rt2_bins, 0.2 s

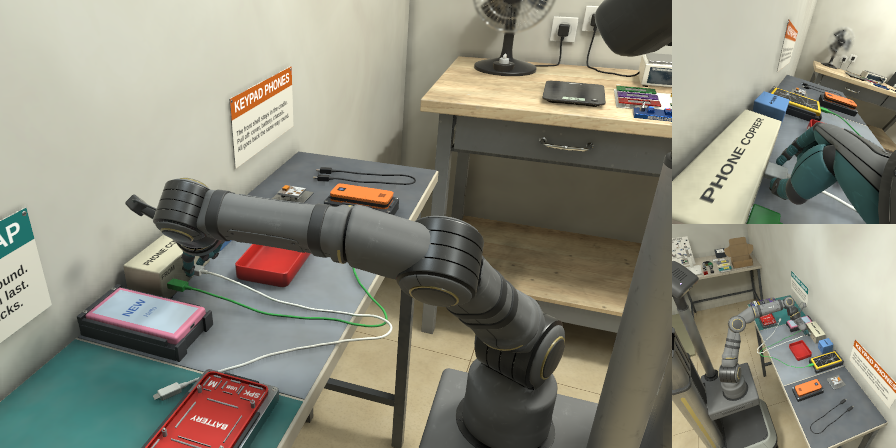R 549 67 887, 47 -6 -88, -18 -98 -3, 9, tips 7 24 103, 13 53 106, 6 38 53. Base. Camera 68 742 1377, 31 -83 -46, -94 -35 0

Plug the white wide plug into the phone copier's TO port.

0 121 128 131 128 128 128 187 130 123 129 128 133 128 128 128 131 128 128 128
